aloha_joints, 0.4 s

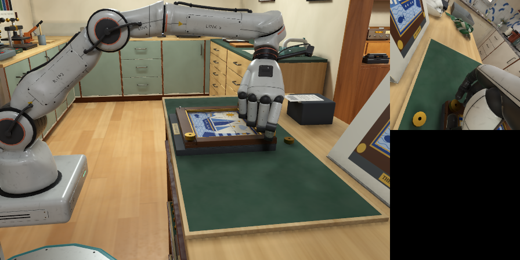R joints 0 41 54 -76 120 68, 712 -133 43, 1 0 -100, -34 -94 0, 22, tips 23 36 155, 24 97 156, 9 62 105, -14 57 90, -30 54 82. Torso joints 330. Base. Camera 427 -855 346, 12 93 -36, 99 -13 1
[0.002, 0.714, 0.943, -1.320, 2.095, 1.195, 0.16, 0.023, 0.036, 0.155, 0.024, 0.097, 0.156, 0.009, 0.062, 0.105, -0.014, 0.057, 0.090, -0.030, 0.054, 0.082, 0.330, 0.000, 0.000, 0.000]

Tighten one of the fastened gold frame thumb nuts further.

[-0.001, 0.613, 1.103, -1.226, 1.860, 1.190, 0.17, 0.023, 0.035, 0.155, 0.023, 0.099, 0.156, 0.009, 0.062, 0.105, -0.014, 0.057, 0.093, -0.030, 0.055, 0.083, 0.330, 0.000, 0.000, 0.000]
